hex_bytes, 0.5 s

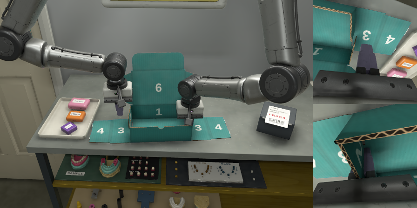R 121 688 859, 0 100 0, -100 0 -5, 3. L -131 594 829, 2 100 0, -100 2 -4, 0. Base. Camera 704, 0 57 83, 100 0 0

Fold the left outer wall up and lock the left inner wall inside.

7FC7E57F369180E800FFF752D457A0B1E7F67FEFFF800800800
